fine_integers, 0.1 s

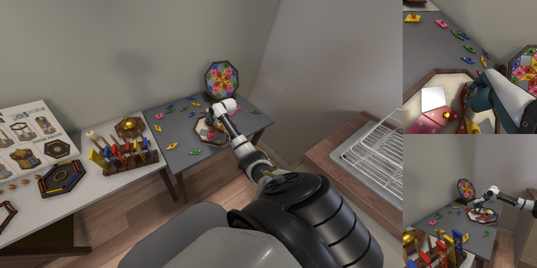R 559 -443 822, 3 0 -100, 100 -1 3, 2, tips 15 35 124, 16 57 125, 7 45 63, -10 42 56, -22 41 51. Base. Camera 78 -48 1433, 53 -37 -76, -55 -84 2
55861,-44341,82248,22184,21989,317,164,1499,3459,12412,1587,5734,12538,657,4513,6334,-976,4201,5627,-2166,4099,5121,0,0,0

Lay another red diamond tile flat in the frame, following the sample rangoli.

55895,-44360,81903,22173,21986,328,0,1591,4294,12177,1686,4960,12318,652,4516,6327,-984,4216,5591,-2122,4078,5196,0,0,0
